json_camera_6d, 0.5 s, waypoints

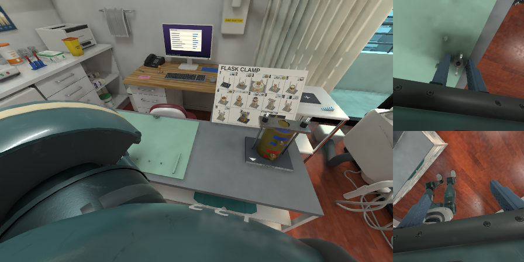R 455 61 19, 0 71 71, 74 47 -47, 110. L -296 132 588, 0 71 71, -8 70 -71, 30. Base. Head 42 45. Camera 533, 0 -71 -71
{"right": {"position": [0.455, 0.061, 0.019], "rotation": [0.671, -0.524, 0.524, 0.741, 0.474, -0.475], "gripper": 0.110}, "left": {"position": [-0.296, 0.132, 0.588], "rotation": [0.997, 0.058, -0.055, -0.079, 0.704, -0.706], "gripper": 0.030}, "base": [0.000, 0.000, 0.000], "head": [0.735, 0.785]}

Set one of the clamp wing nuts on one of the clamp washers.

{"right": {"position": [0.455, 0.061, 0.019], "rotation": [0.671, -0.525, 0.524, 0.741, 0.474, -0.475], "gripper": 0.110}, "left": {"position": [-0.296, 0.132, 0.588], "rotation": [0.998, 0.057, -0.042, -0.070, 0.706, -0.705], "gripper": 0.011}, "base": [0.000, 0.000, 0.000], "head": [0.734, 0.785]}
